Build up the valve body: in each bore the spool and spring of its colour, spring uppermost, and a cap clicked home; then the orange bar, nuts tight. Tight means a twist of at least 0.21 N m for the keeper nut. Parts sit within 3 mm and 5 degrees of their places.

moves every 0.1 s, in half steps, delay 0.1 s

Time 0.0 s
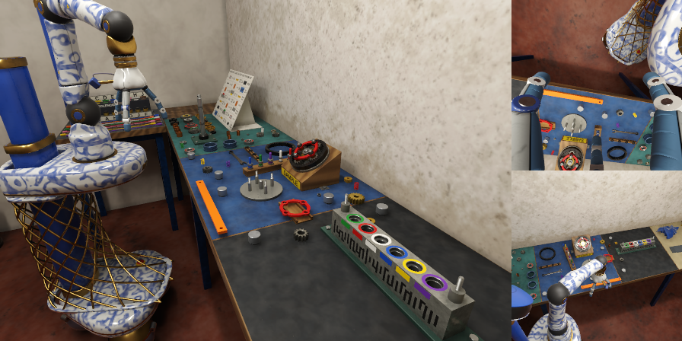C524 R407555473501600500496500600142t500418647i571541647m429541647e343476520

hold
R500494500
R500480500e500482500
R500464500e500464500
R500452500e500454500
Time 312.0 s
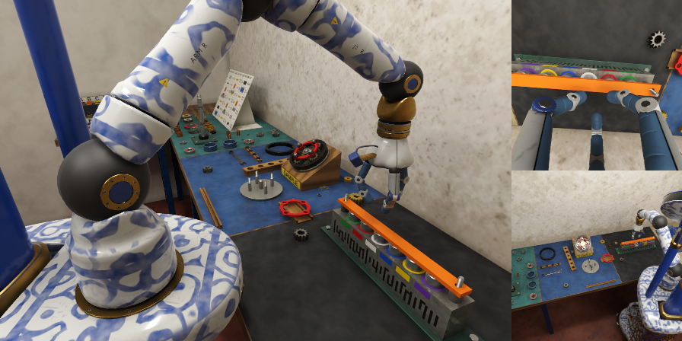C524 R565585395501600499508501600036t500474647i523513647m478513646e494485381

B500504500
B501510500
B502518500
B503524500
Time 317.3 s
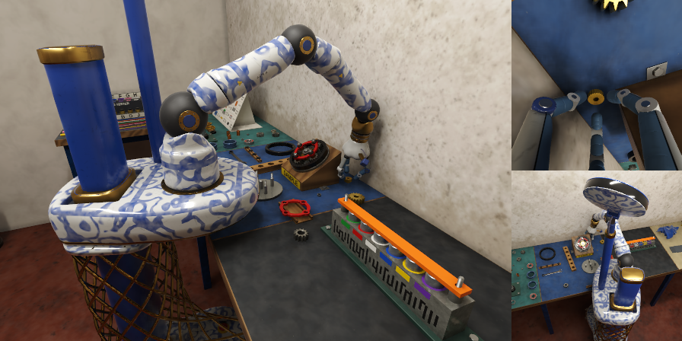C524 R579619500493597522412484546036t500474647i523513647m478513646e525509460

R500520500t500501500i499499500m501499500
R500512500t500503499i496498499m504498499
Rt500499500i501501500m499501500
R498502501t500499501
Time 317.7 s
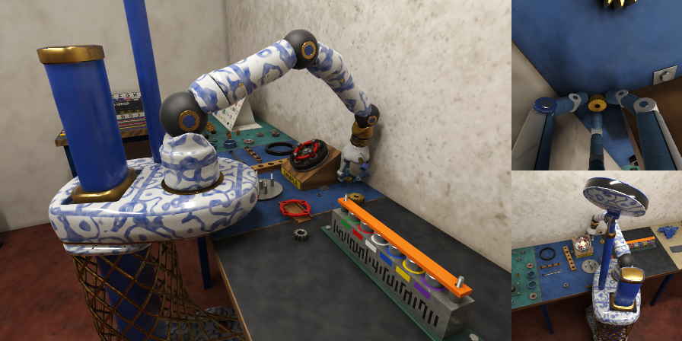C524 R580622500493597522413483546031t500477646i520512646m480512646e526511460

Rt500503501i497498501m503498501
Rm503498501
Rt500504500
Rt500502499i497498498m502499498
Rt500504498i494496496m506496496
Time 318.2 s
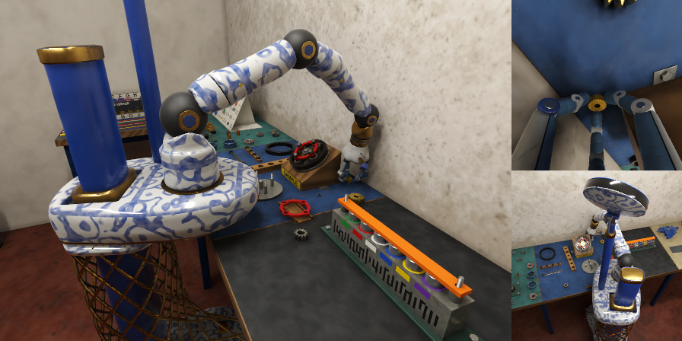C524 R580622500493597522413484546026t500480646i518510647m481511647e526511460

Rt500505498i492496496m508496496
Rm508496497
Rt500505498
hold
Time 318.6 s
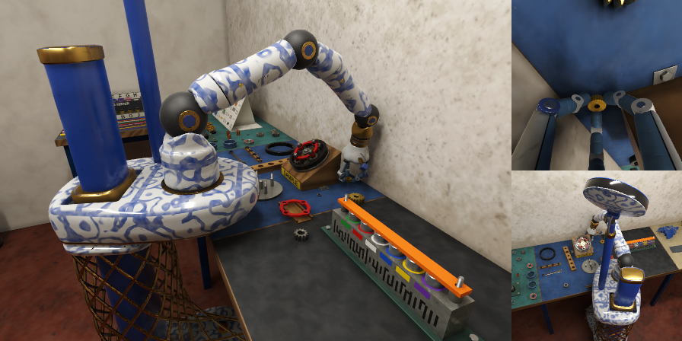C524 R580622500493597522413483545024t500481646i517510646m482510646e526511460

hold
R504498486
R507494473
R506494464e499488487
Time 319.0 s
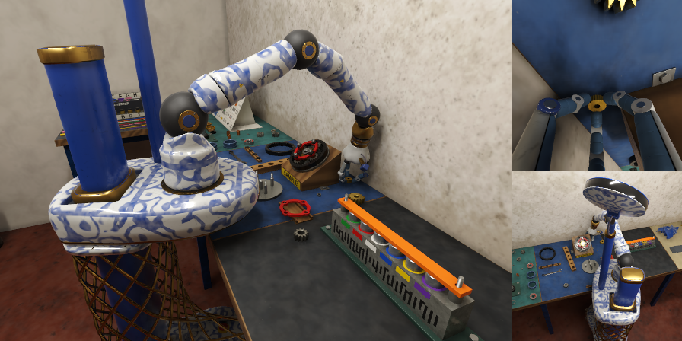C524 R580622499493597522413483545024t500481646i517510646m482510646e526511460

R504496462
R502498461
R502498461
R501502465
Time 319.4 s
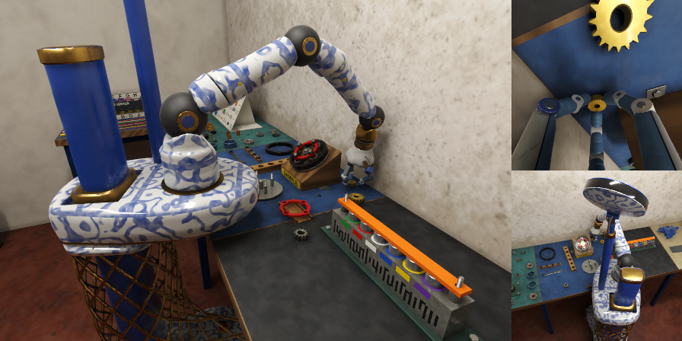C524 R581621490493597522413484546024t500481646i517510646m482510646e527508455

R502504471t500504499i494497498m505497498
R502504484t500501499i498499499m502499499
Rt500499500i501500500m499500500
R500500500t500499500i501501500m499501500
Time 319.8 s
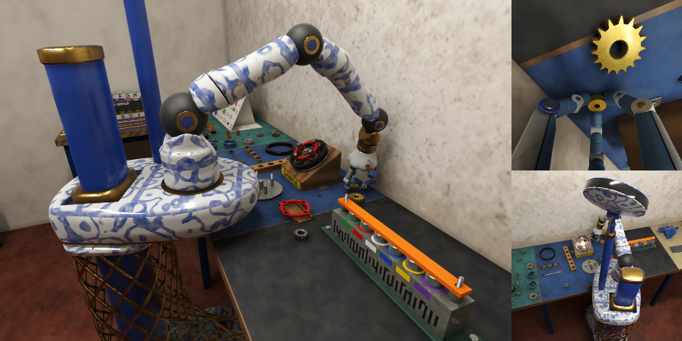C524 R581622486493597522412484546026t500480646i518510646m481510646e527508453

Rt500498500i502501500m498501500
Rt500497500i502501500m498501500
Rt500497500i502501500m498501500
Rt500497500
Rt500497500
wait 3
R498502501486500496500t500499501
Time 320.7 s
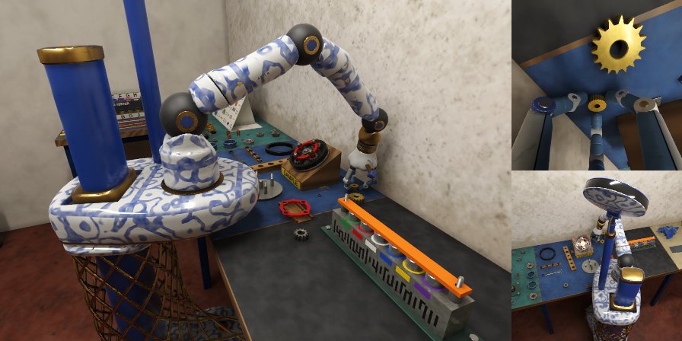C524 R581622486493597522412484546032t500476645i521511646m479512646e527508453

R497506503475500493500
R496506505468500489500
R499508504470500490500
R499506502479500494500
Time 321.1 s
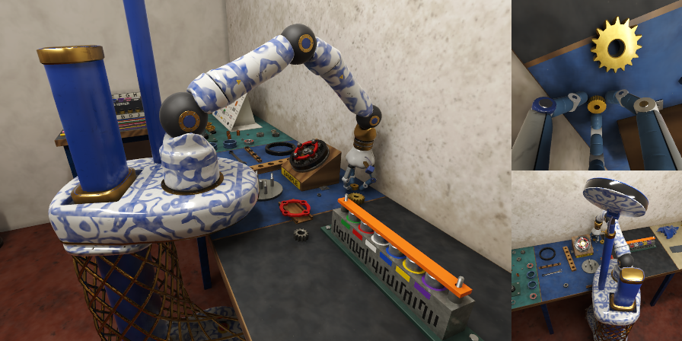C524 R581623486498600508412494547032t500476646i521511646m479512646e524508462

hold
Rt500500501
Rt500501501i498499501m501500501
Rt500504500i497498500m503498500
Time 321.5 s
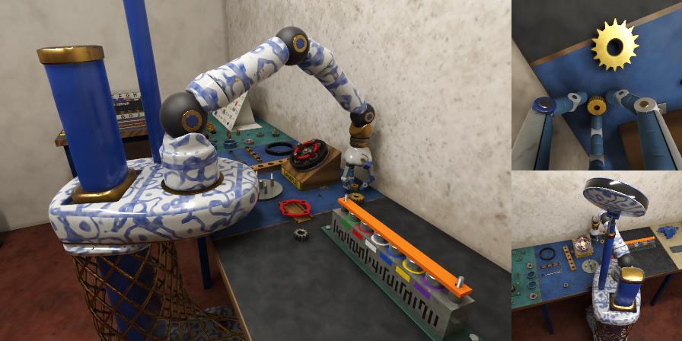C524 R581623486501600499412501548032t500476647i521512647m479512646e521509467

Rt500504500
Rt500502499m502499499
Rt500504498i493497497m506497498
Rt500507497i490495495m510494496
Rt500508497i489494495m511494496
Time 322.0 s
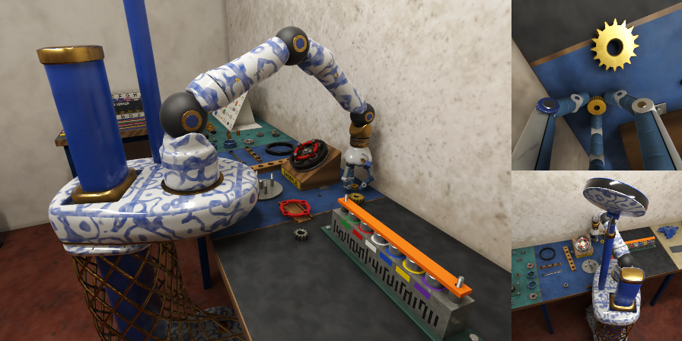C524 R581623486500600499412501548025t500480646i517510646m481511646e521509467

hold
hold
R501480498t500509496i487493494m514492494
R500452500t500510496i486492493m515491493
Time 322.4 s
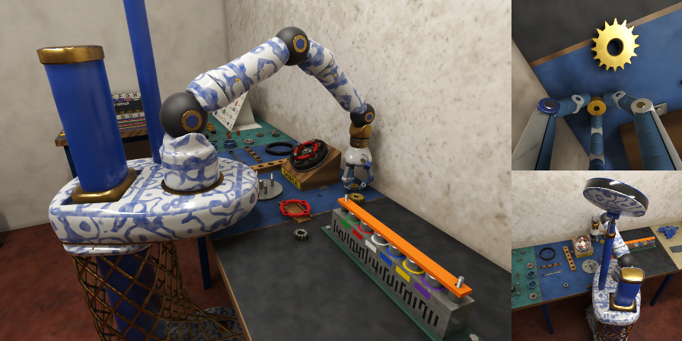C524 R581622486500600499412501548023t500481645i516509645m482510646e521509467

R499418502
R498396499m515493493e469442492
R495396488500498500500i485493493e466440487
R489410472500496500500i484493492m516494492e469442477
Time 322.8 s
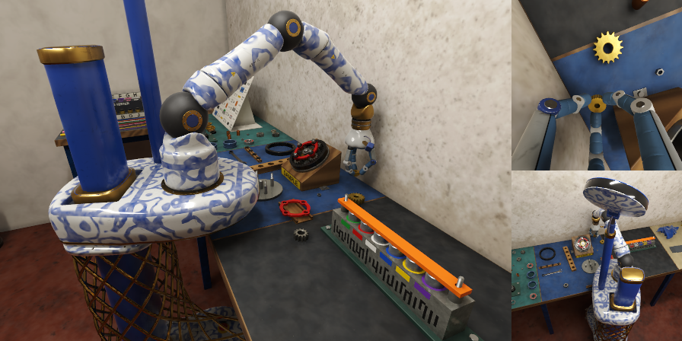C524 R580603485501600499412501547009t500487643i510505643m489506643e515497465

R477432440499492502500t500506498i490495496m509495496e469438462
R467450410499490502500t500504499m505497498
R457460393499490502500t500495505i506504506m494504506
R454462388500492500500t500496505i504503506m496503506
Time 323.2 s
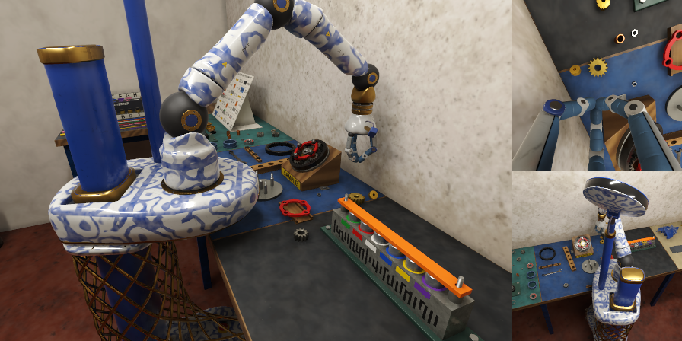C524 R575592472501600499410501543000t500491642i506502641m493503641e510487458

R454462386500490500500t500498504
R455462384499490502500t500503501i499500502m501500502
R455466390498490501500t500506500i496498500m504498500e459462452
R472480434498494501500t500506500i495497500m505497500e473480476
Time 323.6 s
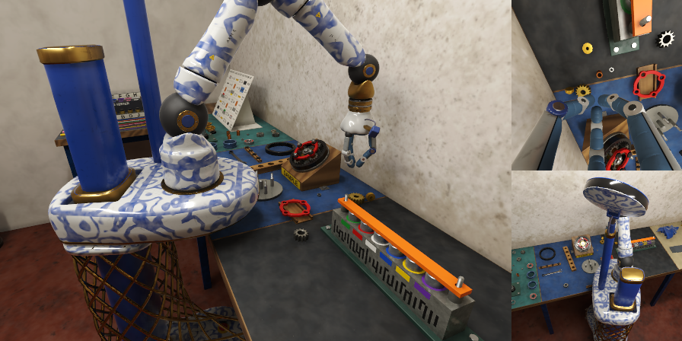C524 R564584446501600500407501536005t500490647i509505647m490506647e499473442

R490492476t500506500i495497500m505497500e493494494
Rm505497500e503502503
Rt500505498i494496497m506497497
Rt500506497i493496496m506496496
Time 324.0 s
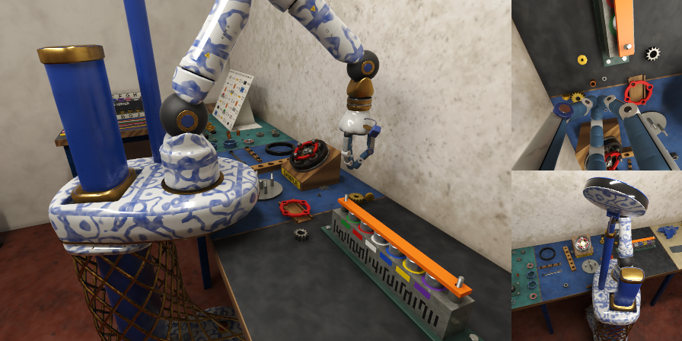C524 R563583443501600499406501535000t500493648i507504648m493504648e498472441

Rm505497497
Rt500506497i493496496m506496497
Rt500506497
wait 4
Rt500505497i494496496
hold
hold
R502502501500502500500
R514512510500518500500
R531526523500538500500
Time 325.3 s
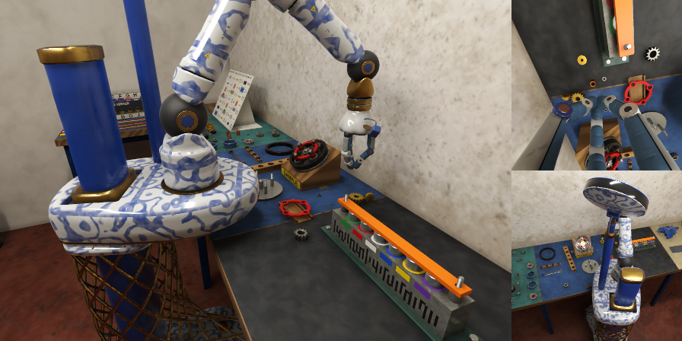C524 R563583443501600499407501536000t500493647i506504648m493504648e499473442

R554546538500562500500
R570560548501580498500i494497496
R576566554501588498500m506497496
R575566554501590498500e561584558
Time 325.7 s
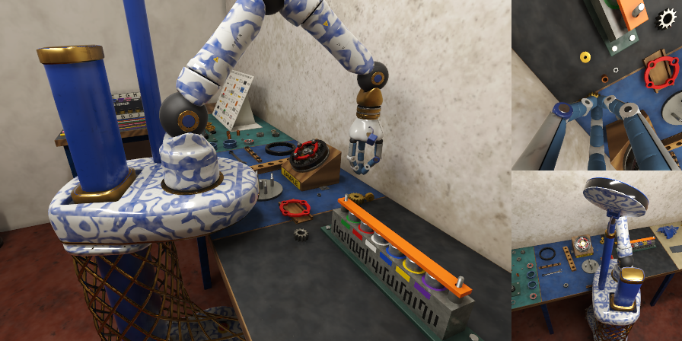C524 R575593451500600499434501575000t500493647i506504647m493504648e511485451

R563568544501582498500i494497497e550582551
R547568534501570498500e539574538
R526556518501546498500e525552521
R512540508501522496500t500504498e516530511
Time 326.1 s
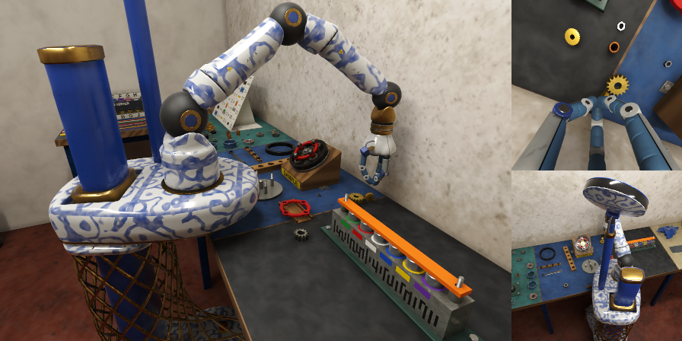C524 R587607460499600499482501598000t500493647i506504647m493504647e520501460

R504520501501508496500e505510504
Re502502501
Rm506497497
hold
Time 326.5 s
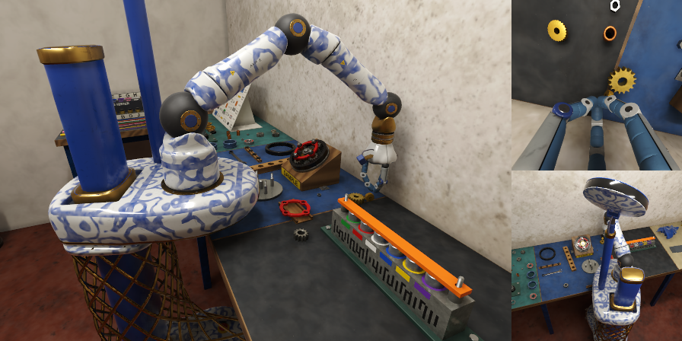C524 R588611460500600500488500599000t500493647i506504647m493504647e521502460

hold
R498514499
R498530499i494497497
R498536501
R498532506
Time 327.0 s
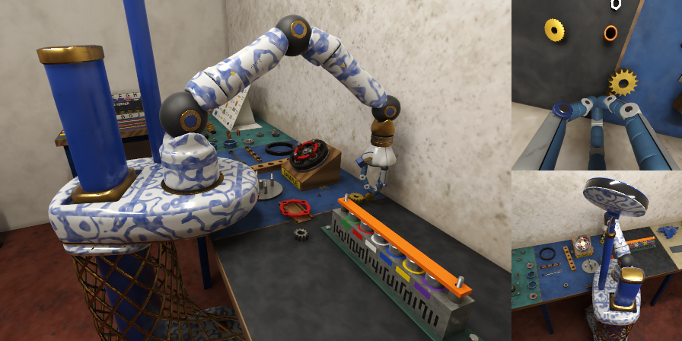C524 R587615460500600500488500599000t500493647i506504647m493504647e522505460

R497522510
R499510512
R498502514
R498500516
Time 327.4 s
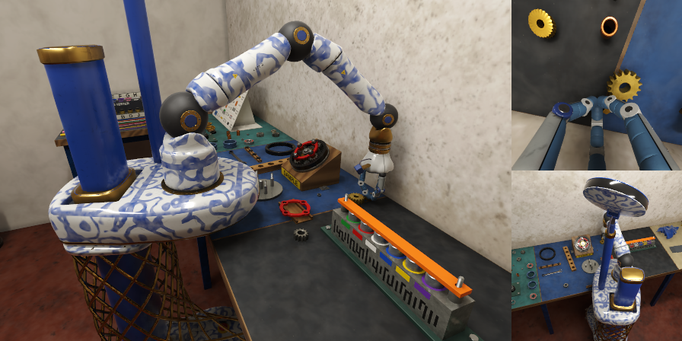C524 R587619462500600500488500599000t500493647i506504647m493504647e523507461

R498500516
R498500516
R498498514m505497497
R498496514t500503498
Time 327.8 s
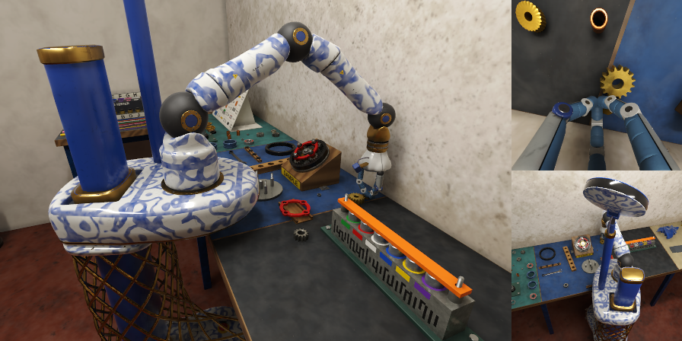C524 R587619466501600500488500599000t500493647i506504647m493504647e522507463

R499488510t500497498i500501498m500500498
R500476506502504501500t500486500i510507500m490505500
R499472510502510501500t500480500i517511500m484509500
R500474516500516500500t500482500i517510500m484509500
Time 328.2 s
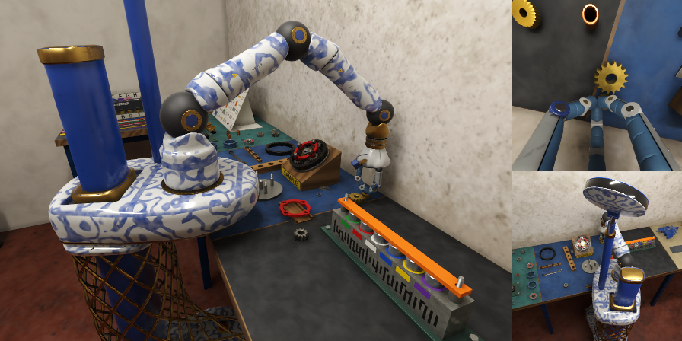C524 R587615468500600500490500600010t500486646i510507647m490506646e521505464

R499480520498518499500t500490500i511506500m490506500
R499486520499514502500t500497500i505502500e490502520
R499492512500508500500e494502513
Ri500499500e498502506
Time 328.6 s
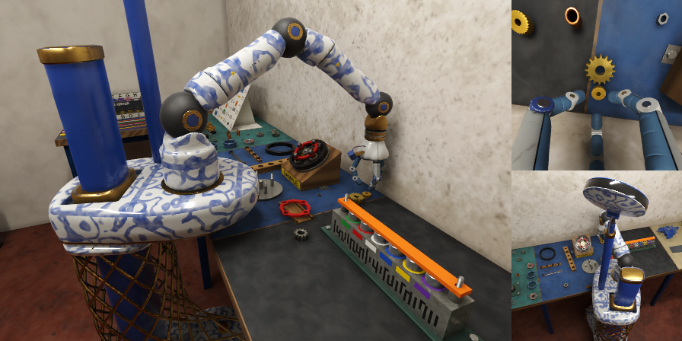C524 R586612472500600500501500600039t500472647i523515647m477513647e519505467

Rt500501500
hold
Rt500501500
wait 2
R501518498
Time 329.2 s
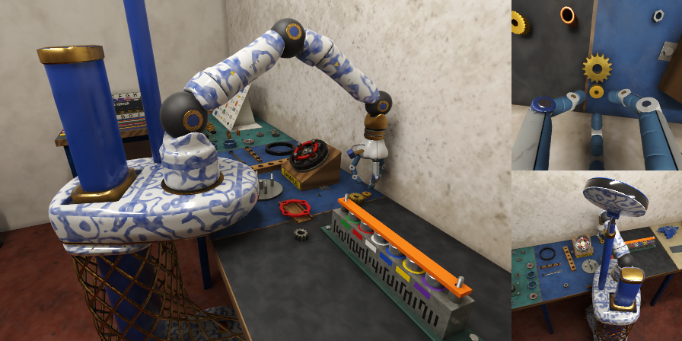C524 R586612472500600500501500600038t500473647i523514647m477514647e519505467

R501536498
R501544498
R500540500t500502500i498498500m502499500
R498534501t500504499i496497499m504497499
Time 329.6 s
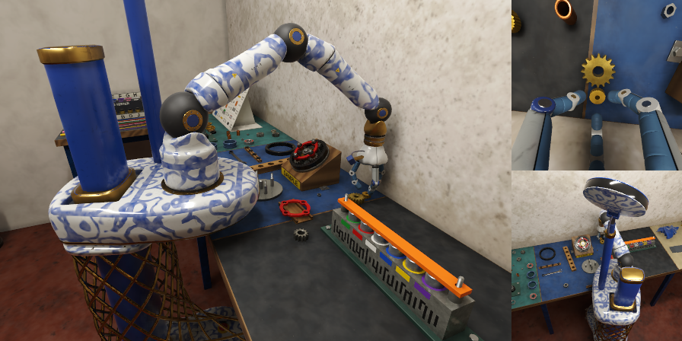C524 R587618472500600500501500600038t500473647i523514647m477514647e521508467

R500526500t500502500i498499500m502499500
R500514500t500503499i496498499m503498499
Rt500499500i501500500m499500500
Rt500502500i498499500m501499500
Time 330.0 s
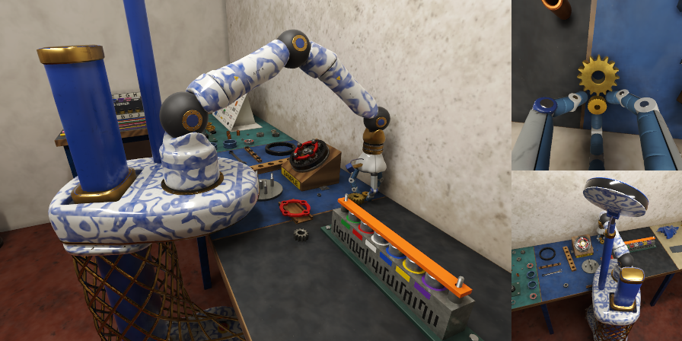C524 R586623472500600500501500600031t500477646i521512646m480512646e522511467

Rt500501500m501500500
Rt500504499i494497498m505497498
Rt500507497i490494496m509495496
Rt500508497i489494495m510494496
hold
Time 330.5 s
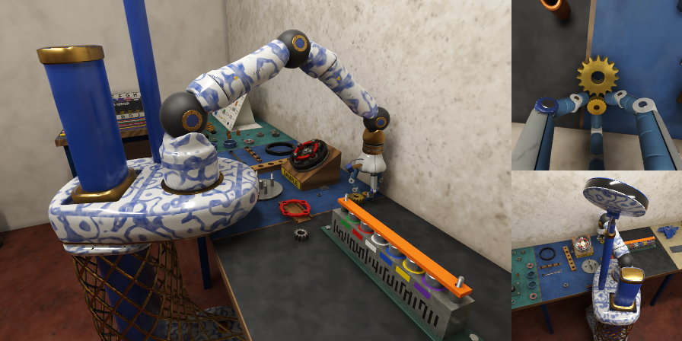C524 R586623472500600500501500600025t500479645i517510645m482510645e522511467

Ri492496497m508496497
hold
hold
R500476500t500509496i488493494m512494494
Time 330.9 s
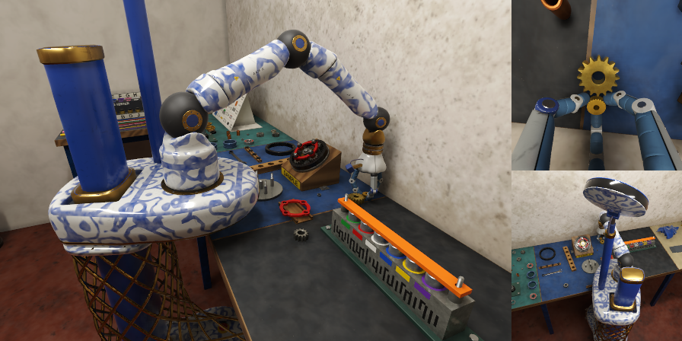C524 R586623472501600500501500600023t500480645i517509645m483509645e522511467

R499450496500496500500t500510496i487493494m513493494
R487424478500478500500i487493493
R471416455499456502500e469422469
R455416428501440502500e464410451
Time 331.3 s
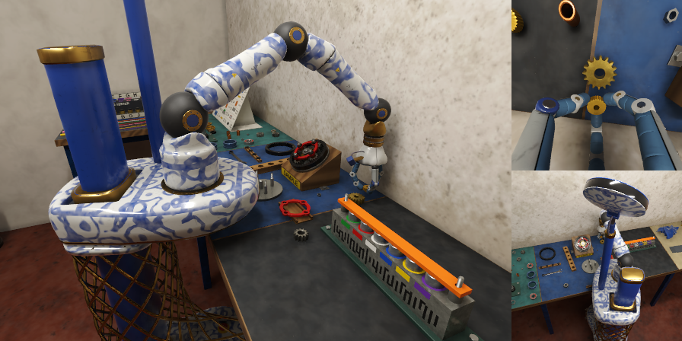C524 R585614470501600500495500600023t500480645i517509645m484509645e520504465

R444424410501434502500
R438428400499430502500
R437430398500430500500
R435430397499428502500
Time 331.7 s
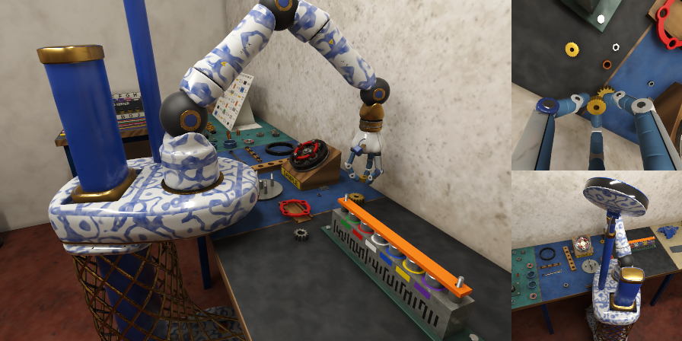C524 R573596450501600500446500584022t500480645i516509645m484509645e508481449

R437430398499430502500
R441434405499434502500e437448441
R447444415499440502500
R457466430499452502500
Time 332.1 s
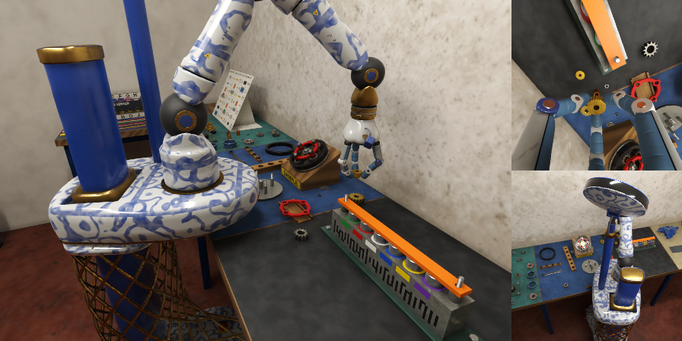C524 R560583430501600501413500550022t500480645i516509645m484509645e495470435

R469488446499464502500
R482512468499478502500e497498472
R491526487e509504475
R497520497498498499500
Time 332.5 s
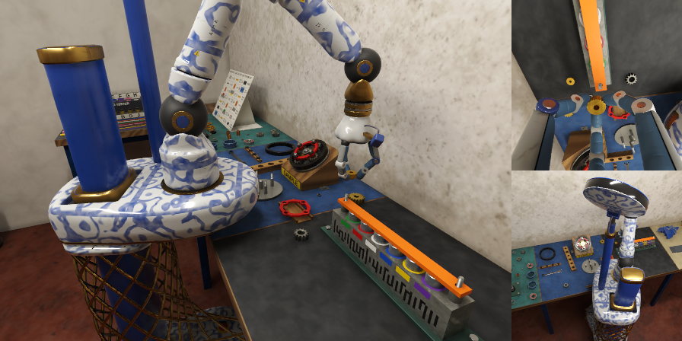C524 R554582421500600501404500529022t500480645i516509645m484509645e493468429

R500508500
R500500500500500500500
hold
hold
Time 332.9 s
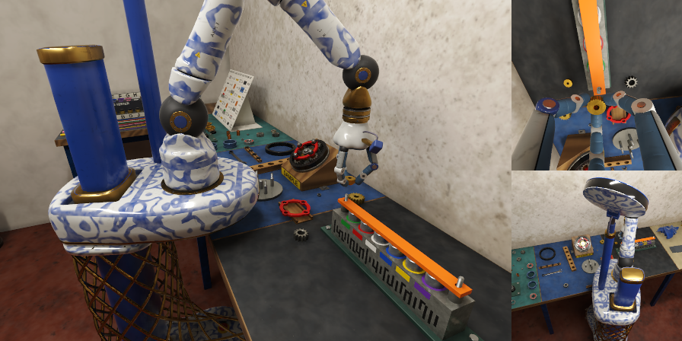C524 R554584420500600500404500528022t500480645i516509645m484509645e494469429

hold
R496508499
R495518496
R495522495
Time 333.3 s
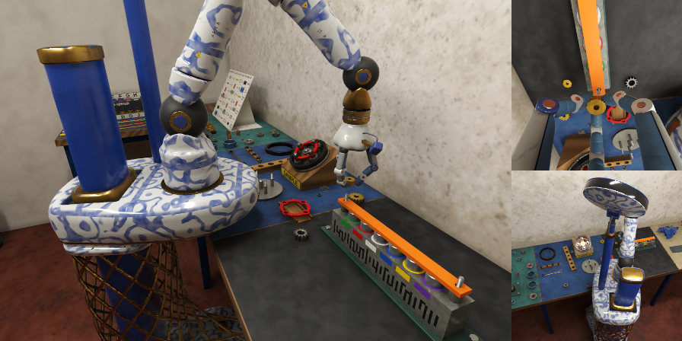C524 R554586420500600500404500529022t500480645i516509645m484509645e495469429

R495522495
R497518497i488492494m513493493e509506488
R500514500e508504486
R499512502e508504488
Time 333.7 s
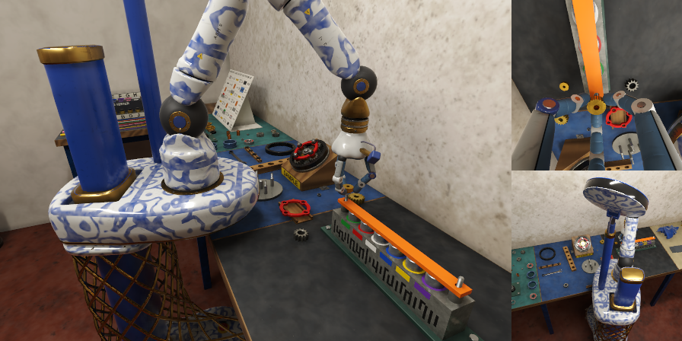C524 R553590419500600500404500528022t500480645i517509645m484509645e497470427

R499512504e506504491
R499512504e506504493
R498510499e506504491
hold
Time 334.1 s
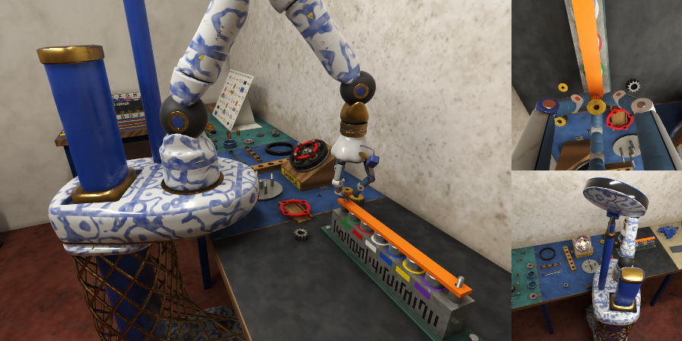C524 R553592420500600500404500529022t500480645i517509645m484509645e498471425

R501502498
hold
hold
R501506498
R501512498500508500500t500509496i488493494m511493494e508506492
